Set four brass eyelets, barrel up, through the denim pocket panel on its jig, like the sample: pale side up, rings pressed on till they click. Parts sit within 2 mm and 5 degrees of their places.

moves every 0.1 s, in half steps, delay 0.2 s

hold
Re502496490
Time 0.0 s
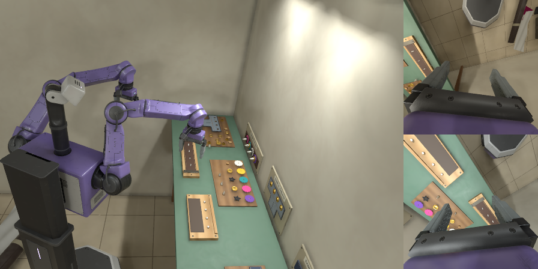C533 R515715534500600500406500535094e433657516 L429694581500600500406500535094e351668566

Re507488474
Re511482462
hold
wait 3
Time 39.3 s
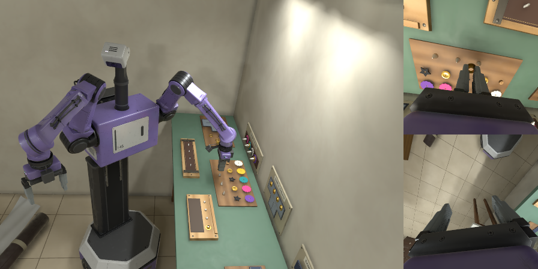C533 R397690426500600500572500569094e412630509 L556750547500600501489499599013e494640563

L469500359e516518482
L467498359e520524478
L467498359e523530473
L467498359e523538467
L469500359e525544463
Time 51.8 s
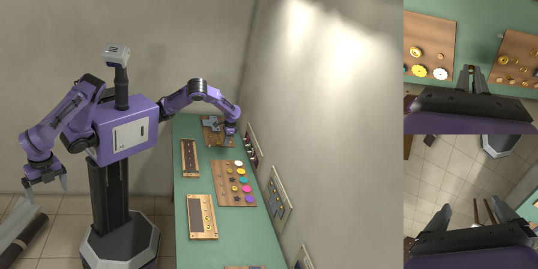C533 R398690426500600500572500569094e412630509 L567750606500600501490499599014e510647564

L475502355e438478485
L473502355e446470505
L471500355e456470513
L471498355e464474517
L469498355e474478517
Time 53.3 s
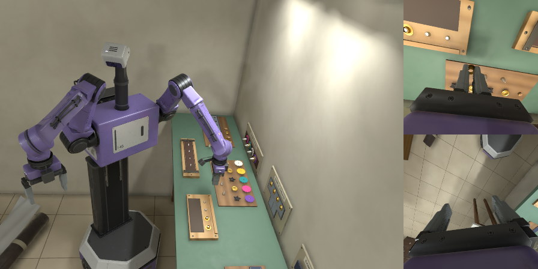C533 R397690426500600500572500569094e412630509 L547750520500600501490499599014e496643560

L463534385e529550459
L472556411e529556457
L483566448e525550465
L493560474
L498540492
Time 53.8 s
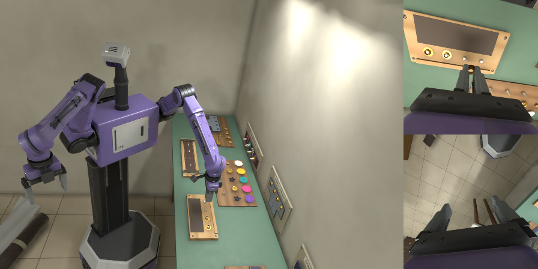C533 R397690426500600500572500569094e412630509 L539756497500600501490499599014e501652552

hold
hold
hold
hold
hold
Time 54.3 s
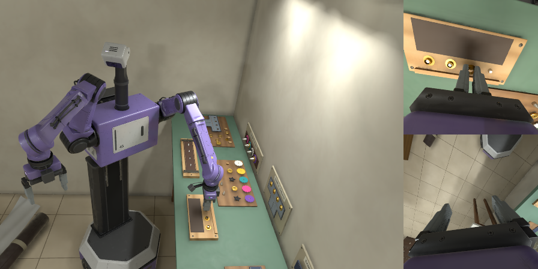C533 R397690426500600500572500569094e412630509 L538762494500600500490500599014e502655550

hold
L500506500
L500514502
L500520502
L502520500
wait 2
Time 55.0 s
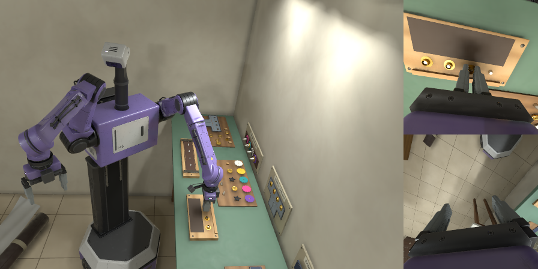C533 R397690426500600500572500569094e412630509 L539764495500600500490500599014e503656549

hold
L500500500500500500510
hold
hold
hold
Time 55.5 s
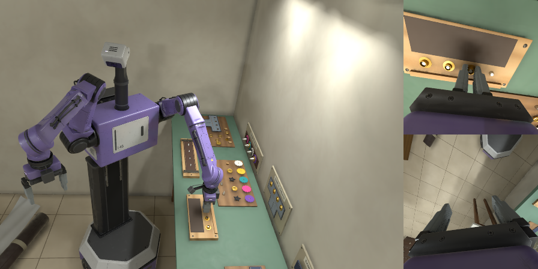C533 R397690426500600500572500569094e412630509 L539765494500600500490500599024e503657549

L500496502
L500478502
L500456506
L505428524500498500503
L513412548500496500500
L524424585500492500500
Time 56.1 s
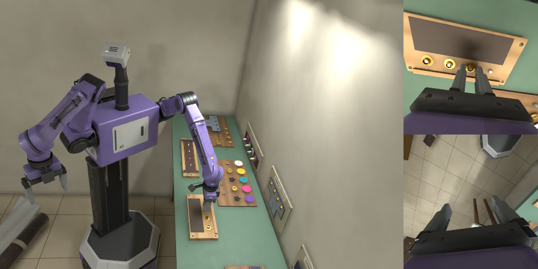C533 R398690426500600500572500569094e412630509 L539760495500600500490500599025e502654551

L533450615500488500500
L539478637502486500500
L543494643502486500500
L543500645502486500500
L541500645500486500500
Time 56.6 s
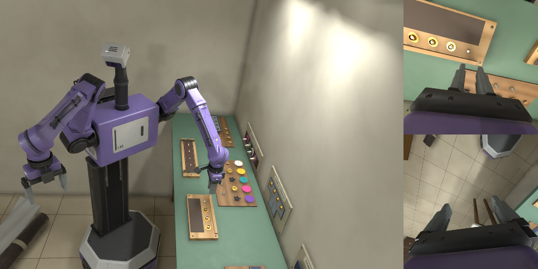C533 R397690427500600500572500569094e411630509 L545750517500600500482500598027e502641565

L541500647500486500500
L541500647500486500500
L541502647502484500500
L539502645502484500500
L539500647502484500500
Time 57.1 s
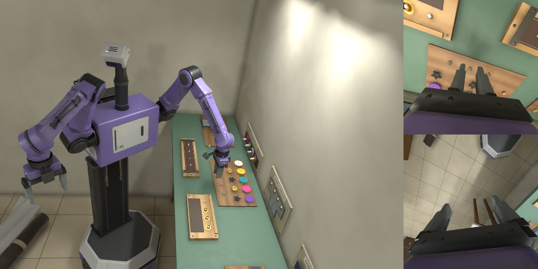C533 R397690427500600500572500569094e411630509 L554750546500600499473501596027e505635580

L537500647502484500500
L537500649502486500500e514494576
L535500649502486500500
L535500649502486500500
L531500649502486500500e507502548
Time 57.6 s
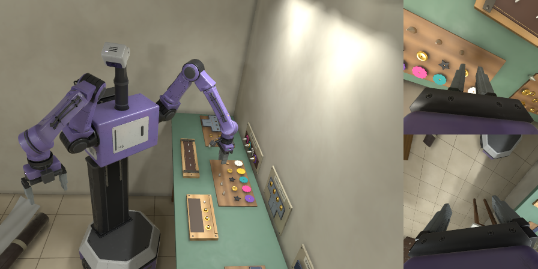C533 R397690426500600500572500569094e411630509 L561750576500600499463501593027e508633595

L529500649502486500500e507502526
L529500651502486500500e512506506
L527498651502486500500e518510500
L527498651502486498500e526514499
L523498651502486498500e532518499
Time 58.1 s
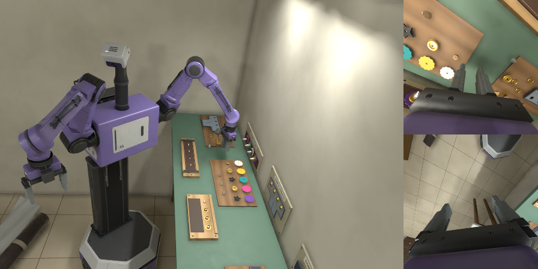C533 R397690426500600500572500569094e411630509 L567750605499600499454500589027e510634603

L523498653502486498500e540524501
L521498652502486500500e548532507
L521502649502486500500e547536527
L519522632502488500500e549540545
L516544610502490498500
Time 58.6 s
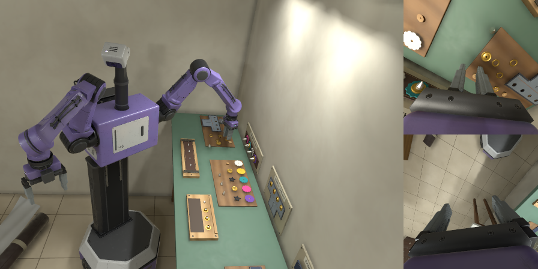C533 R397690426500600500572500569094e411630509 L572750635499600499445500584027e518639605

L510558574
L507556540502496498500
L504538514
hold
hold
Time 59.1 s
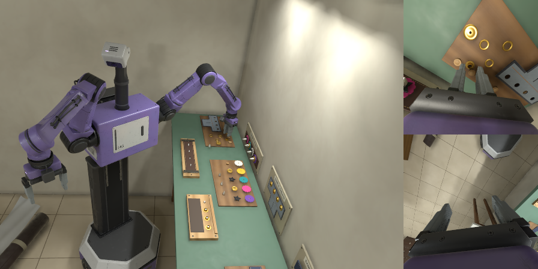C533 R398690427500600500572500569094e411630509 L574759651500600500441500581027e525646613

hold
hold
hold
L500500500
hold
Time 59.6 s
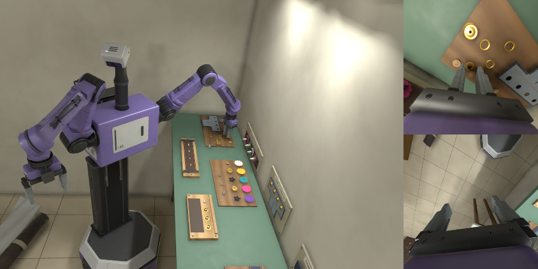C533 R398690427500600500572500569094e412630509 L574760650500600500441500581027e526647614

hold
L500512500500492500495
L502524498500486500500
L502532498500484500500
L504534498500488500500
L502530500
L500526500
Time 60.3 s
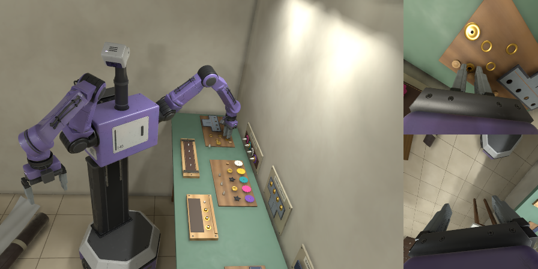C533 R398690427500600500572500569094e412630509 L574763650500600500436500577022e528649614

L500516500
hold
hold
L498500500500500500478
L498500500
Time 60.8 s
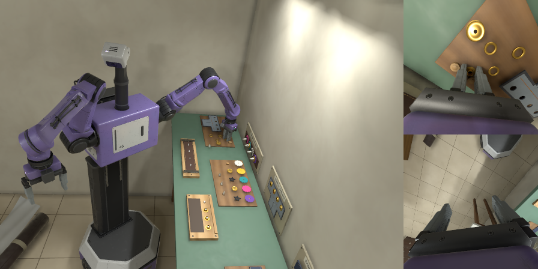C533 R397690427500600500572500569094e412630509 L574768650500600500435500576022e529651615

hold
hold
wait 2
L500480498
L500458496
L498426482
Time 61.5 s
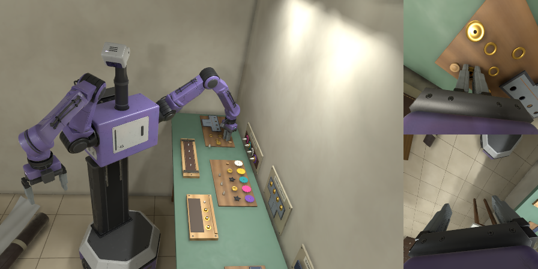C533 R398690427500600500572500569094e412630509 L574767650500600500435500576014e529651615

L495408464500502500500
L490412430500506500500
L484434398500514502500
L483462374500516502500
L481484364500518502500
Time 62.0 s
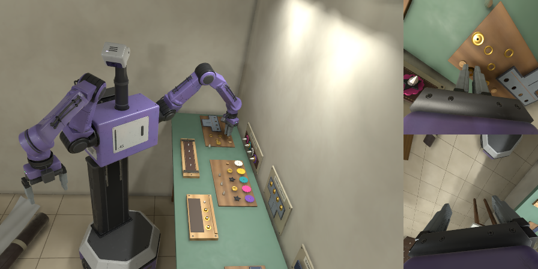C533 R397690427500600500572500569094e412630509 L573752641501600500437500578014e521641605

L481496358498518500500
L481500358498518500500
L479500355498518500500
L477500357500516500500
L475500355500516500500
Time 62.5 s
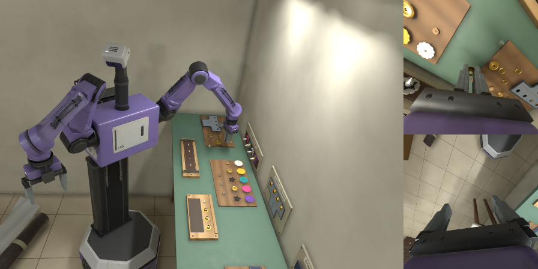C533 R398690427500600500572500569094e412630509 L569750613500600500447500585014e513637591

L473502357498516502500
L469502357498516502500
L467500359498518502500e455504439
L463500359498518500500e453506439
L461500359498518500500
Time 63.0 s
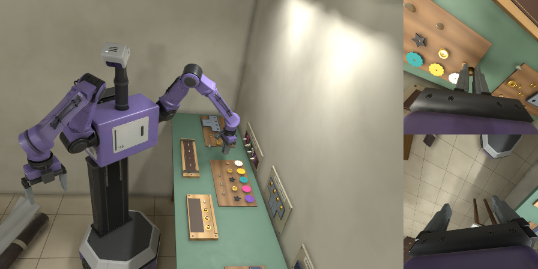C533 R398690427500600500572500569094e412630509 L564750584500600501457499590014e504636577

L459500359498518500500
L457500361498518500500
L455500363498518500500
L451500363498516500500e471508471
L449500363498516502500e482504484
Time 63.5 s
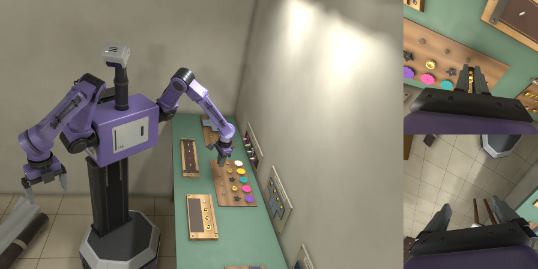C533 R397690426500600500572500569094e412630509 L555750557500600501469499595014e494638566

L449500363498516502500e494504492
L449500363498518502500e506506494
L449500363498518500500e510510490
L447502363498518500500e518514486
L447508369498516500500e524522481
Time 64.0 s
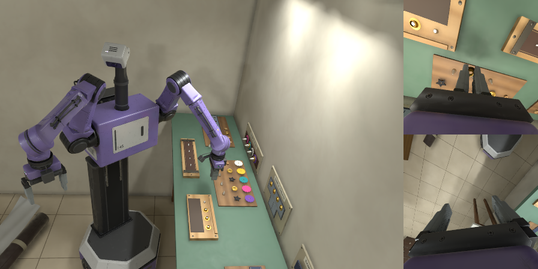C533 R397690427500600500572500569094e412630509 L545750529500600501480499598014e492639563

L455530387498514500500e527534469
L466554413498510500500e531542463
L481564446e535540467
L491558474e531532477
L498538492
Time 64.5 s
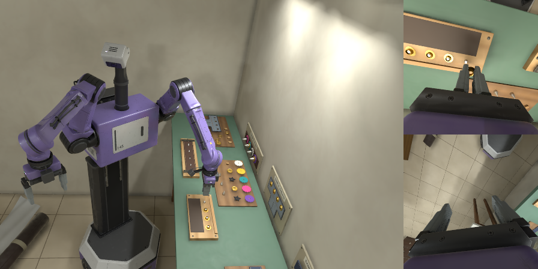C533 R397690426500600500572500569094e411630509 L536757508500600501489499599014e497646557

hold
L500506500
hold
hold
hold
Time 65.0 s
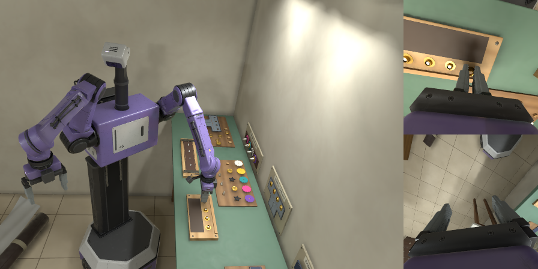C533 R397690426500600500572500569094e412630509 L536762507500600500489500599014e500648555

hold
L500506500
L502514500
L502520500
L502520500
L500514500
hold
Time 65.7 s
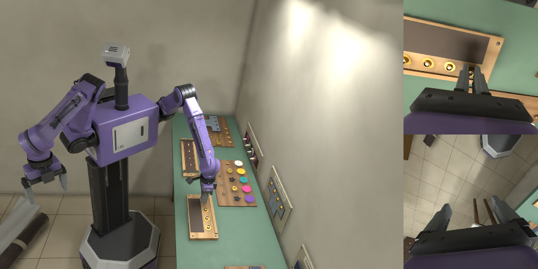C533 R397690426500600500572500569094e411630509 L536764507500600500489500599014e501650554

hold
hold
L500500502500502500510
hold
hold
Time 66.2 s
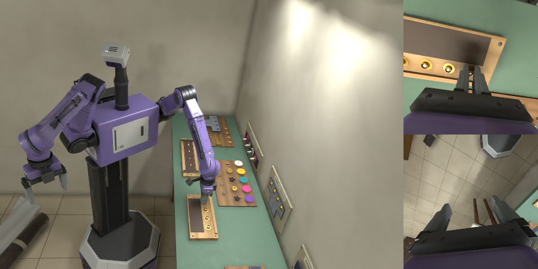C533 R397690426500600500572500569094e412630509 L536765507500600500489500599023e501650554

L500500500
L500496500
L500480500
L502458504500500500540
L508430520500502500540
L517416542500508500538
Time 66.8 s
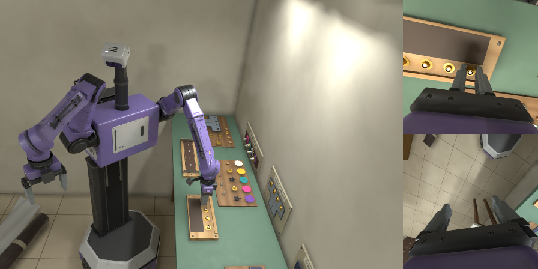C533 R398690426500600500572500569094e412630509 L536763507500600500490500600042e500649555

L530426575500520500500
L542450605500530500500
L551476625502536500500
L553492633502536502500
L555500635502536502500
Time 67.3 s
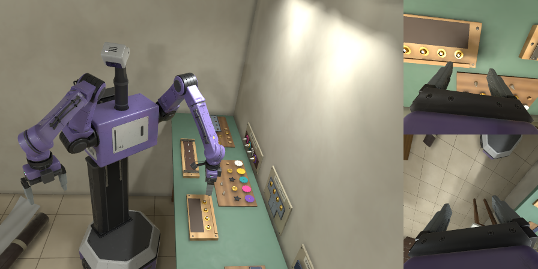C533 R397690426500600500572500569094e411630509 L542750522501600499504501600080e501639569

L553502635500536500500
L553500635500536500500
L553500635500536500500
L551500637502538500500
L549502639502538500500
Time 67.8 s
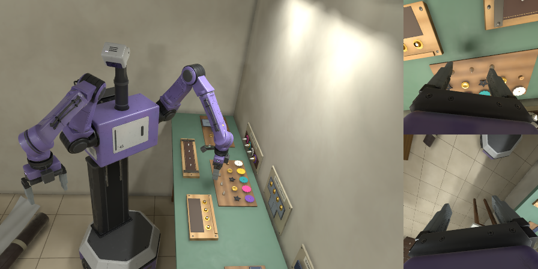C533 R397690426500600500572500569094e411630509 L553750549500600499529501596080e509635588

L543502641502538498500e516502604
L539500641502538498500e508506602
L533500643502538498500e496502584
L529500645502538500500e483496546
L523500647502536500500e478490512
